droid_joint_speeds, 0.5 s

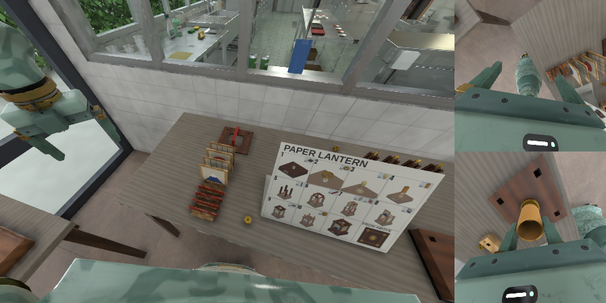R joints 79 106 -99 77 -103 80 66, 210 -713 955, -1 0 -100, -87 49 1, 48. L joints 125 80 -105 124 -120 123 -143, 349 364 1137, 0 0 -100, 57 -82 0, 110. Torso joints 378. Base. Camera 129 6 1410, 64 5 -77, 8 -100 0

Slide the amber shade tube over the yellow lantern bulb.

[-0.01, -0.10, -0.21, -0.09, 0.18, -0.25, 0.05, 0.60, 0.00, 0.00, 0.00, 0.00, 0.00, 0.00, 0.00, 0.00, 0.000, 0.000, 0.000, 0.000]
